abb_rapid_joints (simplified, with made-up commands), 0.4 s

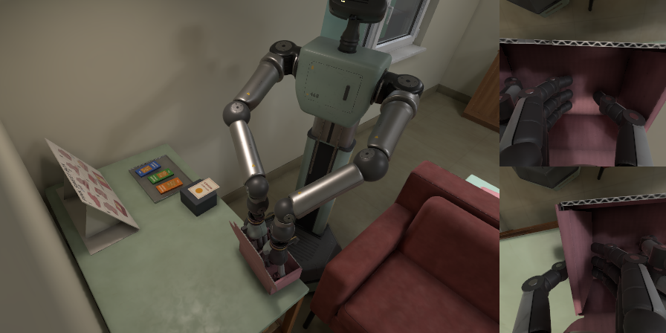R joints 74 5 -104 58 -68 -6 79, 566 -29 804, 0 1 -100, 42 91 1, 24, tips 0 -21 144, 23 21 146, 0 20 146, -23 20 146. L joints 78 6 -115 52 -60 5 22, 616 84 801, 2 -2 -100, 47 88 -1, 31, tips 0 25 145, 23 -24 146, 0 -23 146, -23 -24 147. Torso joints 814. Base. Camera 1219 288 1824, -66 -37 -65, -53 84 7
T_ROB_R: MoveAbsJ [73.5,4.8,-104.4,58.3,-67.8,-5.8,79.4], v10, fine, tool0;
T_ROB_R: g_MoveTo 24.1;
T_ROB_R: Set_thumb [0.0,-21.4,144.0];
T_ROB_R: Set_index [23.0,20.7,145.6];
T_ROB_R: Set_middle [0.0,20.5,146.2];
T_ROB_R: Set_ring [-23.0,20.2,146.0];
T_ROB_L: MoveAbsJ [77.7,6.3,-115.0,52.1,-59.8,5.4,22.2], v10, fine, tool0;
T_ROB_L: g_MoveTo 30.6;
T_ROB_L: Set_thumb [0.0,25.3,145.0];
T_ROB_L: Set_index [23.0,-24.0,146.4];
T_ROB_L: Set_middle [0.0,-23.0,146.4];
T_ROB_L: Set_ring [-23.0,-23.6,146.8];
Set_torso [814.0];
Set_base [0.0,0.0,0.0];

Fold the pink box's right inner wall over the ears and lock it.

T_ROB_R: MoveAbsJ [73.5,5.7,-104.2,59.2,-67.4,-6.1,79.3], v10, fine, tool0;
T_ROB_R: g_MoveTo 6.9;
T_ROB_R: Set_thumb [0.0,-9.0,140.0];
T_ROB_R: Set_index [23.0,15.7,144.6];
T_ROB_R: Set_middle [0.0,14.4,144.2];
T_ROB_R: Set_ring [-23.0,13.2,144.2];
T_ROB_L: MoveAbsJ [77.1,6.5,-115.3,52.4,-58.9,4.4,22.4], v20, fine, tool0;
T_ROB_L: g_MoveTo 31.8;
T_ROB_L: Set_thumb [0.0,26.6,145.3];
T_ROB_L: Set_index [23.0,-32.7,148.8];
T_ROB_L: Set_middle [0.0,-22.9,146.5];
T_ROB_L: Set_ring [-23.0,-23.6,146.9];
Set_base [0.1,0.0,0.0];
